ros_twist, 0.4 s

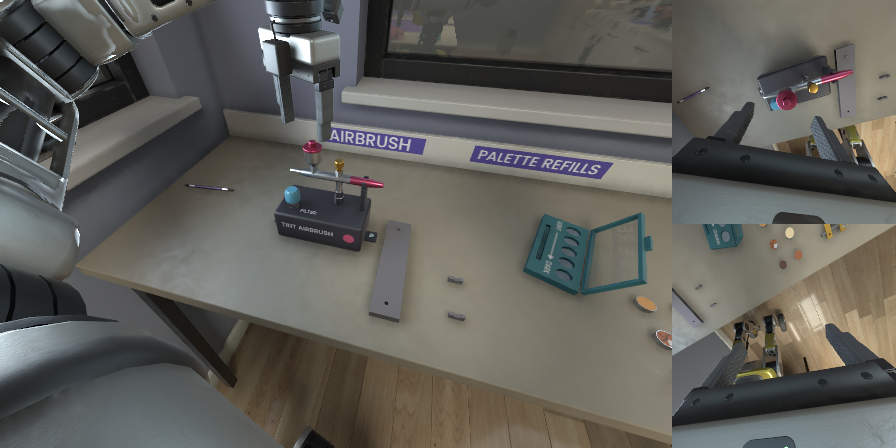R 334 -282 315, 0 0 -100, 0 -100 0, 110. L 440 299 222, 0 0 -100, -26 -97 0, 80. Base. Head 31 45. Camera 110 42 407, 61 37 -70, 52 -86 0

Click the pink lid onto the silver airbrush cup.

right_twist: {linear: {x: 0.000, y: 0.000, z: 0.000}, angular: {x: 0.00, y: 0.00, z: 0.00}}
right_gripper: {position: 0.110}
left_twist: {linear: {x: -0.109, y: 0.076, z: 0.096}, angular: {x: 0.00, y: 0.00, z: 0.00}}
left_gripper: {position: 0.080}
cmd_vel: {linear: {x: 0.000, y: 0.000}, angular: {z: 0.000}}
head: {pan: 0.00, tilt: 0.00}
